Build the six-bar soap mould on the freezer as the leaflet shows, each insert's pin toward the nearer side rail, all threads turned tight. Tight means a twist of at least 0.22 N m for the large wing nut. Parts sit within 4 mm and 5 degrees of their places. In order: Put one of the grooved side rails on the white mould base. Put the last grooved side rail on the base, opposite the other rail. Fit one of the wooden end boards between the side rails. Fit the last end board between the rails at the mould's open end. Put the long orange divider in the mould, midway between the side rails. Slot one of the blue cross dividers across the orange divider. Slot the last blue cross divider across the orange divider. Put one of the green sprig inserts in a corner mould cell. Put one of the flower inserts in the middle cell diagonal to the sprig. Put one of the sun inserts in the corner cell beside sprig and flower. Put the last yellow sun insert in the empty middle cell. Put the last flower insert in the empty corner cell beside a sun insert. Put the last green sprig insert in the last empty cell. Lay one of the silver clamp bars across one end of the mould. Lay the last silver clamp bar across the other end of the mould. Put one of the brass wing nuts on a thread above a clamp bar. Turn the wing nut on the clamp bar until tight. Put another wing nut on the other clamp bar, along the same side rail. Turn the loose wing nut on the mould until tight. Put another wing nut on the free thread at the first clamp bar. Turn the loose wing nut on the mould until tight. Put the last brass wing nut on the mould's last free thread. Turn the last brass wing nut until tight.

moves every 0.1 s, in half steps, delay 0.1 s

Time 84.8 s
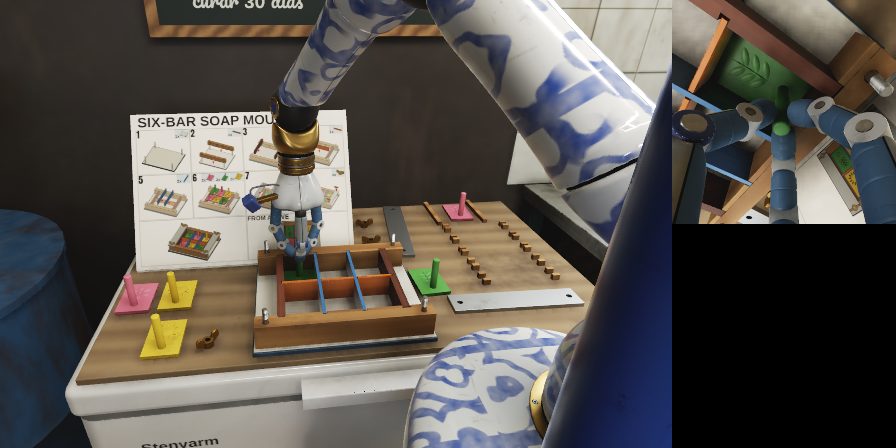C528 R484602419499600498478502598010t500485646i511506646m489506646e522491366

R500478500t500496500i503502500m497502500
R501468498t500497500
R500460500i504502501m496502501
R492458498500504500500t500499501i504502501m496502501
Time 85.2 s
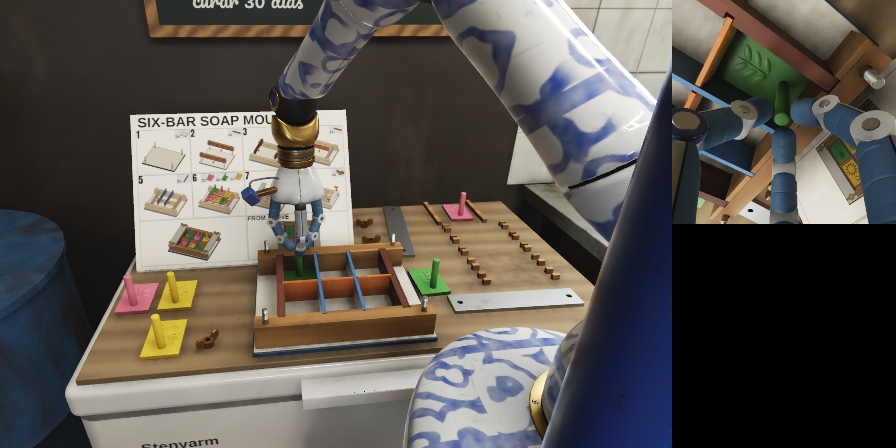C528 R484597419499600498478502598017t500482646i513508646m487508645e524489364

R478460494500510500500
R453474485502518501500t500499501
R426488479502526504500i501501500
R404500473502534504500
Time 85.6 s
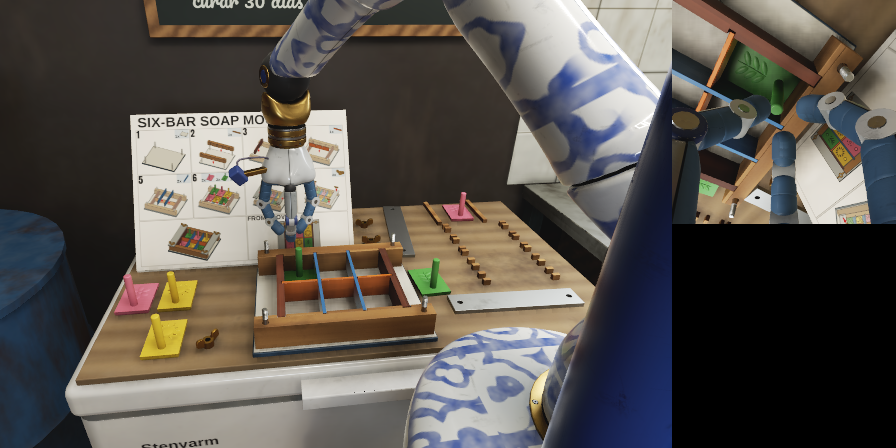C528 R477590417498600499488501599022t500481647i517509647m484509646e521489361

R392502470504540505500
R387502467503542507500
R387500467503544507500
R386502468502544508500
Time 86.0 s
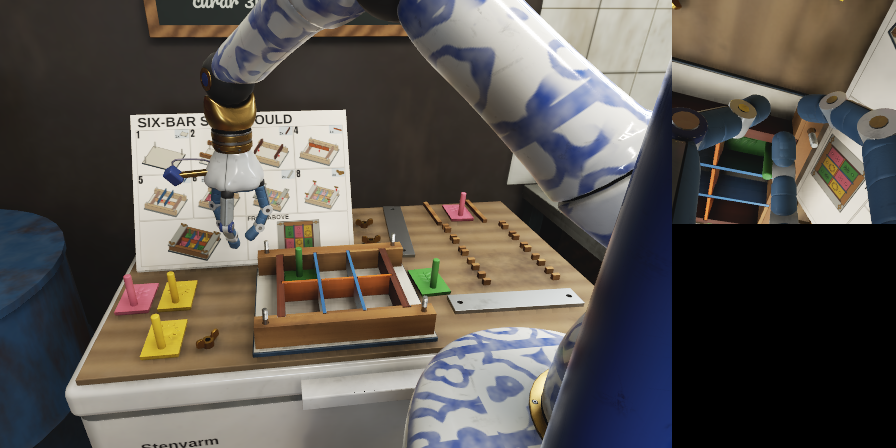C528 R453590411495600502517499598023t500481647i517510646m483509646e509497357

R384502467502542508500
R389502468502542508500
R394502471502540508500
R412504475502532508500
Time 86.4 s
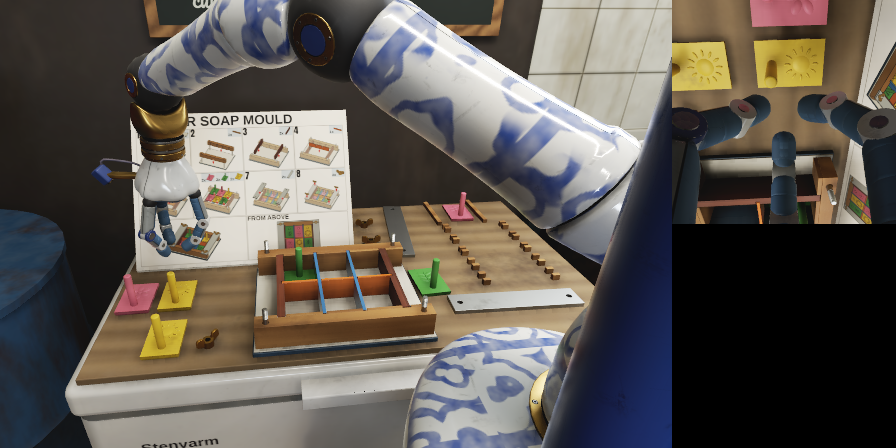C528 R429590405491599505547499588023t500481647i517510646m483509646e498512354

R431508482500524507500
R459516491501516505500
R480522498501508503500
R496514500
